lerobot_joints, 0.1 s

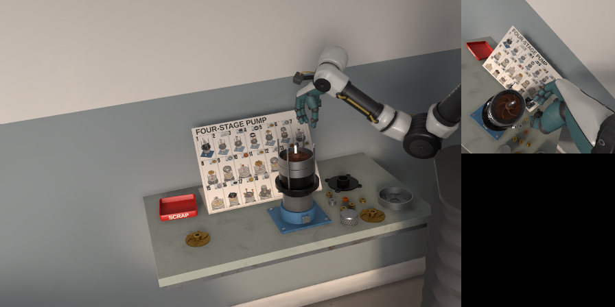R joints 23 22 108 -2 -104 41, 479 -404 331, -2 2 -100, 69 -72 -3, 32, tips 15 23 124, 23 70 125, 6 70 125, -10 40 66, -22 39 60. Torso joints 446. Base. Camera 259 943 880, 30 -85 -43, -95 -29 -9
{"j1.pos": 22.8, "j2.pos": 22.4, "j3.pos": 107.5, "j4.pos": -2.4, "j5.pos": -104.3, "j6.pos": 41.1, "grip.pos": 34, "thumb_x.pos": 15.0, "thumb_y.pos": 22.8, "thumb_z.pos": 124.3, "index_x.pos": 23.4, "index_y.pos": 70.2, "index_z.pos": 125.2, "middle_x.pos": 6.0, "middle_y.pos": 70.0, "middle_z.pos": 125.0, "ring_x.pos": -9.9, "ring_y.pos": 40.0, "ring_z.pos": 66.2, "little_x.pos": -21.6, "little_y.pos": 38.6, "little_z.pos": 59.7, "t1.pos": 446.4, "forward.pos": 0.0, "left.pos": 0.0, "turn_left.pos": 0.0}

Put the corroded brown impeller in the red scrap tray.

{"j1.pos": 27.2, "j2.pos": 14.0, "j3.pos": 99.6, "j4.pos": -11.8, "j5.pos": -99.3, "j6.pos": 37.9, "grip.pos": 33, "thumb_x.pos": 14.7, "thumb_y.pos": 22.4, "thumb_z.pos": 124.1, "index_x.pos": 23.5, "index_y.pos": 69.5, "index_z.pos": 125.3, "middle_x.pos": 6.0, "middle_y.pos": 70.1, "middle_z.pos": 125.1, "ring_x.pos": -10.0, "ring_y.pos": 40.0, "ring_z.pos": 66.3, "little_x.pos": -21.4, "little_y.pos": 38.6, "little_z.pos": 59.8, "t1.pos": 446.4, "forward.pos": 0.0, "left.pos": 0.0, "turn_left.pos": 0.0}
